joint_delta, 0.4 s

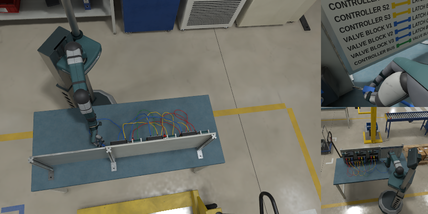R joints 48 84 101 -64 69, 459 -382 945, 81 -5 -59, -10 -99 -6, 2, tips 17 35 124, 16 58 125, 7 45 63. Torso joints 936. Base. Camera 861 -642 2802, -8 38 -92, 89 45 11

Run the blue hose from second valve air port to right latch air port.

R465396646520748499t503532484i507467481m500500500 B500500500
